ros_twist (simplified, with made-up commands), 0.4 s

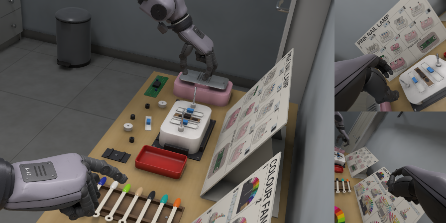R 329 -200 293, 35 33 -88, 64 60 48, 0, tips 32 78 95, 26 110 122, 5 41 64, -11 37 59, -27 36 54. L 318 538 163, 1 3 -100, -100 -1 -1, 45, tips 15 -17 124, 23 -77 125, 5 -76 126, -11 -40 66, -27 -37 59. Base. Camera 537 -627 759, -21 82 -53, 95 30 10

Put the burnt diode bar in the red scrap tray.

right_twist: {linear: {x: 0.000, y: 0.000, z: 0.000}, angular: {x: 0.00, y: 0.00, z: 0.00}}
right_gripper: {position: 0.000}
right_thumb: {thumb_x: 0.000, thumb_y: 0.000, thumb_z: 0.000}
right_index: {index_x: 0.000, index_y: 0.000, index_z: 0.000}
right_middle: {middle_x: 0.000, middle_y: 0.000, middle_z: 0.000}
right_ring: {ring_x: 0.000, ring_y: 0.000, ring_z: 0.000}
right_little: {little_x: 0.000, little_y: 0.000, little_z: 0.000}
left_twist: {linear: {x: 0.011, y: -0.109, z: -0.021}, angular: {x: 0.31, y: -0.02, z: 0.24}}
left_gripper: {position: 0.031}
left_thumb: {thumb_x: 0.000, thumb_y: -0.009, thumb_z: 0.000}
left_index: {index_x: -0.001, index_y: 0.010, index_z: 0.000}
left_middle: {middle_x: 0.000, middle_y: 0.011, middle_z: 0.000}
left_ring: {ring_x: 0.000, ring_y: 0.000, ring_z: 0.000}
left_little: {little_x: 0.000, little_y: 0.000, little_z: 0.000}
cmd_vel: {linear: {x: 0.000, y: -0.001}, angular: {z: 0.000}}
